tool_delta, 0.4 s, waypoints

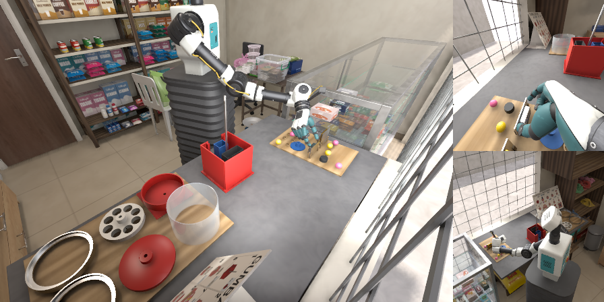R 356 508 725, 46 77 -45, -69 0 -72, 36, tips 15 12 124, 15 82 125, 6 44 74, -10 40 66, -22 39 59. Base. Camera 584, -2 61 79, 100 3 0

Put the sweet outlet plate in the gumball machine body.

R485500518500500500501t500500500i500500500m500500499r500500500l501500500 B500500500
